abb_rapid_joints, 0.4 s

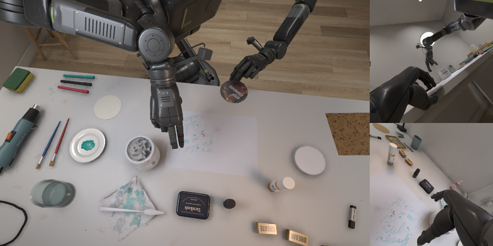R joints 13 127 20 126 -92 69 -97, 490 -342 884, 2 -1 -100, 86 -51 2, 96, tips 15 -12 123, 24 106 124, 6 106 125, -10 40 66, -21 39 59. L joints 90 51 -99 120 -142 -25 -153, 423 -28 758, 9 -86 -50, -5 50 -87, 18, tips 15 -30 124, 24 -63 125, 6 -64 125, -9 -40 66, -21 -39 59. Torso joints 82. Camera 689 -434 1381, -35 21 -91, 59 80 -4
T_ROB_R: MoveAbsJ [13.3,126.9,20.3,125.6,-92.4,68.6,-97.3], vmax, fine, tool0;
T_ROB_R: g_MoveTo 96.0;
T_ROB_R: Set_thumb [15.3,-12.4,123.0];
T_ROB_R: Set_index [23.5,105.7,124.3];
T_ROB_R: Set_middle [6.3,106.2,125.4];
T_ROB_R: Set_ring [-10.0,40.1,65.8];
T_ROB_R: Set_little [-21.4,38.8,59.2];
T_ROB_L: MoveAbsJ [89.6,51.2,-99.4,120.0,-142.2,-24.5,-153.2], vmax, fine, tool0;
T_ROB_L: g_MoveTo 18.2;
T_ROB_L: Set_thumb [15.0,-30.3,124.0];
T_ROB_L: Set_index [23.6,-63.2,125.2];
T_ROB_L: Set_middle [6.3,-63.8,125.0];
T_ROB_L: Set_ring [-9.5,-40.0,65.8];
T_ROB_L: Set_little [-21.5,-38.9,59.2];
Set_torso [81.7];

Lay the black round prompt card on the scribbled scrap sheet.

T_ROB_R: Set_thumb [15.5,-12.4,123.0];
T_ROB_R: Set_index [22.8,104.8,124.5];
T_ROB_R: Set_middle [6.5,105.8,125.2];
T_ROB_R: Set_ring [-10.1,40.1,65.4];
T_ROB_R: Set_little [-21.2,39.6,59.1];
T_ROB_L: MoveAbsJ [89.2,49.8,-99.2,118.5,-142.2,-24.6,-153.2], vmax, fine, tool0;
T_ROB_L: Set_thumb [15.1,-30.0,124.1];
T_ROB_L: Set_index [23.6,-63.5,125.3];
T_ROB_L: Set_middle [6.3,-63.9,124.9];
T_ROB_L: Set_ring [-9.5,-40.0,65.9];
T_ROB_L: Set_little [-21.2,-38.9,59.5];
